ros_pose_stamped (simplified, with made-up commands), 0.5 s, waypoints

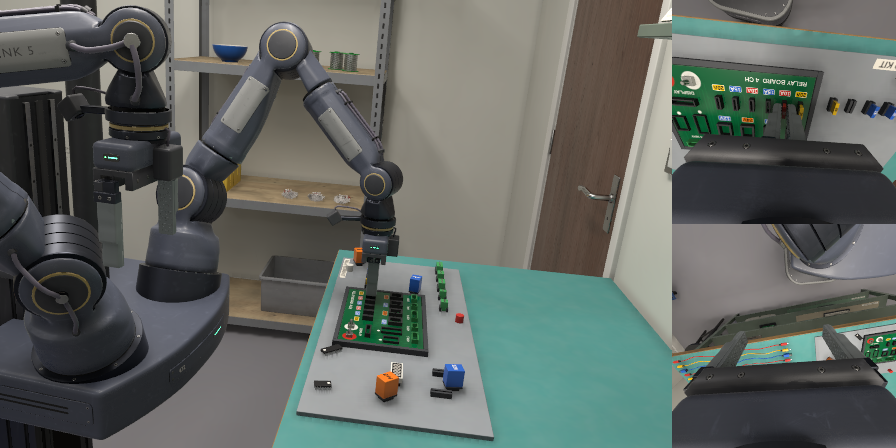R 219 -261 282, 0 0 -100, 0 100 0, 110. L 428 252 42, 0 0 -100, -11 99 0, 8. Base. Camera 570 -862 526, -19 93 -30, 97 22 7
right_pose: {position: {x: 0.2193, y: -0.2607, z: 0.2824}, orientation: {x: 0.000, y: -1.000, z: 0.000, w: 0.001}}
right_gripper: {position: 0.1100}
left_pose: {position: {x: 0.4278, y: 0.2519, z: 0.0419}, orientation: {x: -0.053, y: 0.999, z: 0.000, w: 0.001}}
left_gripper: {position: 0.0081}
base: {forward: 0.0000, left: 0.0000, turn_left: 0.000}

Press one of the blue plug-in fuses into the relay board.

right_pose: {position: {x: 0.2193, y: -0.2608, z: 0.2822}, orientation: {x: 0.000, y: -1.000, z: 0.000, w: 0.000}}
left_pose: {position: {x: 0.4274, y: 0.2536, z: 0.0570}, orientation: {x: -0.052, y: 0.999, z: 0.000, w: 0.001}}
left_gripper: {position: 0.0161}
base: {forward: -0.0001, left: 0.0000, turn_left: 0.000}
